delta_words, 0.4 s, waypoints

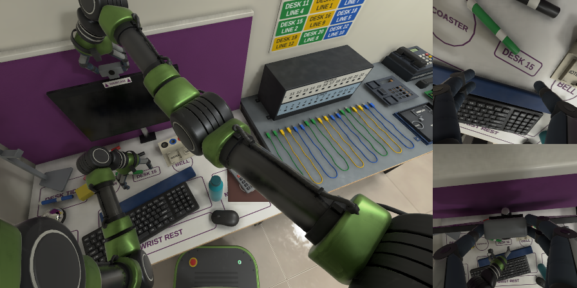R -340 403 552, -13 92 37, 94 0 34, 64, tips 0 -40 145, 12 41 147, -12 41 147. L -324 768 337, 0 100 0, 72 0 70, 100, tips 0 60 146, 12 -58 146, -12 -58 146. Base. Head 0 57. Camera 1597, 0 84 54, 100 0 0

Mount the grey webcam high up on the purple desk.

R down 8 away 1 tipaway 0 close 15t500517497i500485498m500485498 L right 0t500500500i500500500m500500500 B500500500 E500500
